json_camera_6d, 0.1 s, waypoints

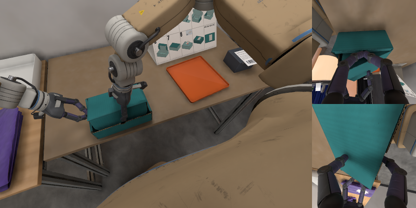R -144 11 562, -29 46 84, 37 86 -35, 80, tips 0 -48 146, 0 49 147. L -272 34 563, 45 27 85, -39 -80 46, 0, tips 0 5 145, 0 -5 146. Base. Head -34 57. Camera 590, 0 -54 -84
{"right": {"position": [-0.144, 0.011, 0.562], "rotation": [0.885, -0.209, 0.417, 0.367, 0.864, -0.345], "gripper": 0.080, "thumb": [0.000, -0.048, 0.146], "index": [0.000, 0.049, 0.147]}, "left": {"position": [-0.272, 0.034, 0.563], "rotation": [-0.801, 0.541, 0.256, -0.392, -0.798, 0.458], "gripper": 0.000, "thumb": [0.000, 0.005, 0.145], "index": [0.000, -0.005, 0.146]}, "base": [0.000, 0.000, 0.000], "head": [-0.599, 1.001]}

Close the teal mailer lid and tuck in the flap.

{"right": {"position": [-0.139, 0.024, 0.554], "rotation": [0.891, -0.193, 0.411, 0.371, 0.832, -0.414], "gripper": 0.072, "thumb": [0.000, -0.043, 0.146], "index": [0.000, 0.040, 0.146]}, "left": {"position": [-0.272, 0.037, 0.568], "rotation": [-0.807, 0.534, 0.254, -0.385, -0.801, 0.459], "gripper": 0.000, "thumb": [0.000, -0.020, 0.130], "index": [0.000, 0.032, 0.119]}, "base": [0.000, 0.000, 0.001], "head": [-0.588, 0.998]}
